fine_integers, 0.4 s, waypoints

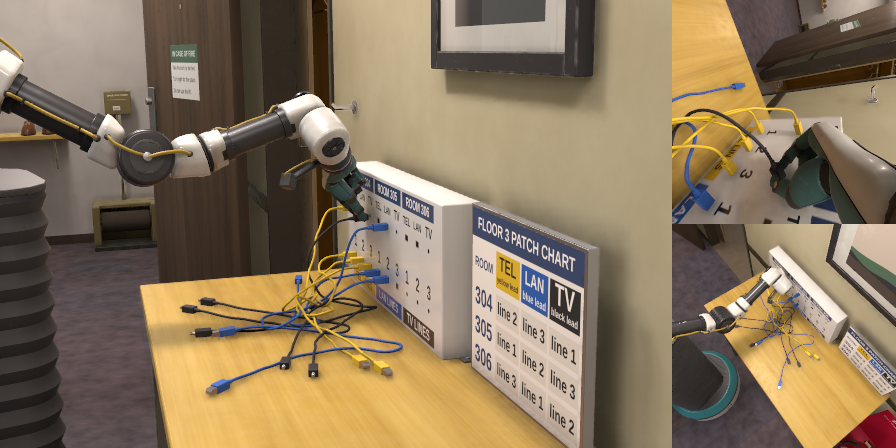R 691 -297 171, 58 -10 -81, 16 99 -1, 2, tips 17 35 124, 16 59 125, 7 45 62, -10 43 55, -22 42 51. Base. Camera -210 -1814 496, 48 86 -19, 87 -49 -2
69149,-29666,17128,2033,25045,-783,228,1746,3492,12367,1576,5913,12453,688,4527,6212,-981,4281,5550,-2189,4214,5056,0,0,0

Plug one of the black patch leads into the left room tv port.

69482,-29883,17193,2046,24990,-811,0,1759,6003,11267,2080,3461,11314,685,4534,6212,-1007,4279,5605,-2154,4216,5063,-14,73,2
